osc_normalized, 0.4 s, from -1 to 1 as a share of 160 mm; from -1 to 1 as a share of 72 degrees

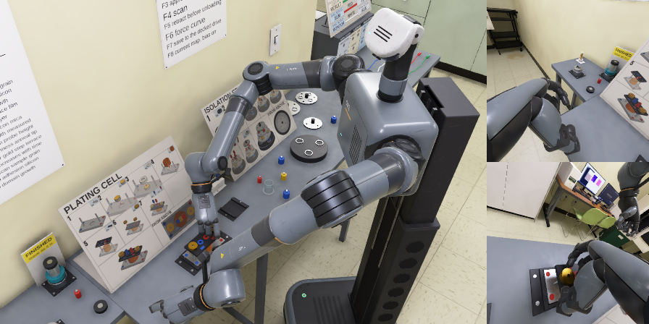R 532 26 59, 0 0 -100, -10 100 0, 22, tips 17 20 107, 26 73 109, 6 44 75, -13 41 67. L 636 309 130, 24 -59 -77, -86 -50 12, 23, tips 17 -19 108, 26 -73 109, 6 -44 75, -13 -41 67. Base. Camera 505 948 1167, -6 -74 -67, -100 8 0

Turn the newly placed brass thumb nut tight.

[-0.018, 0.013, 0.024, -0.002, -0.004, 0.484, 0.54, 0.000, 0.000, 0.000, 0.000, 0.000, 0.000, 0.000, 0.000, 0.000, 0.000, 0.000, 0.000, 0.000, 0.000, 0.000, 0.000, 0.000, 0.000, 0.52, 0.000, 0.000, 0.000, 0.000, 0.000, 0.000, 0.000, 0.000, 0.000, 0.000, 0.000, 0.000, 0.000, 0.000, 0.000]
